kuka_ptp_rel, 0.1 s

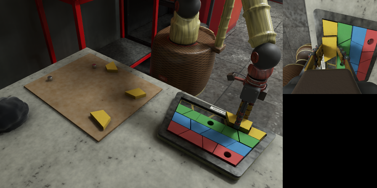R joints -53 23 29 81 0 46 -41, 403 503 67, 0 1 -100, 100 8 0, 50. Torso joints 103. Base. Camera 1138 609 709, -60 -49 -64, -65 76 2

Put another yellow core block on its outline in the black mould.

PTP_REL {A1 -0.37, A2 -0.13, A3 0.31, A4 0.22, A5 -1.06, A6 -1.04, A7 1.10}
GRIP(44.5)
